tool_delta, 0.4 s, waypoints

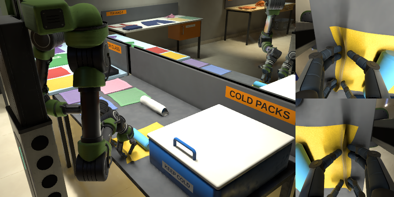R -137 827 1120, 0 100 0, -82 1 -57, 14, tips 0 -16 145, 12 15 146, -12 15 146. L -203 828 1230, 0 100 0, 82 0 58, 13, tips 0 15 145, 12 -15 146, -12 -15 146. Base. Camera 1644, -2 42 91, 100 4 0

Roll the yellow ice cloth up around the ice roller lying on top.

R500494503500500500489t500506501i500495500m500494501 L500506503500500500487t500492500i500505500m500507500 B500500500
